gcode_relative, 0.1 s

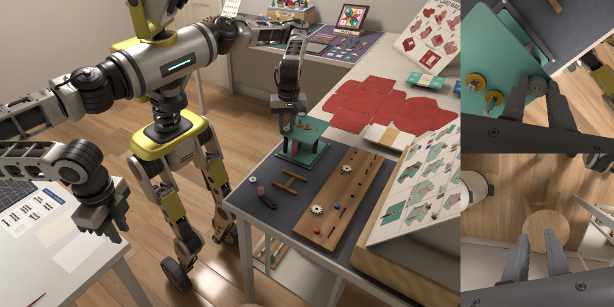R 301 -358 194, 0 0 -100, -50 87 0, 20. L 292 257 122, 0 -1 -100, -73 -68 0, 24. Base. Camera 763 -420 715, -57 50 -65, 71 70 -8

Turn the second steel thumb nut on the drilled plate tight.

T2 G91 G1 X0.0 Y0.0 Z0.0 A0.0 B0.0 C-0.3 S34.0
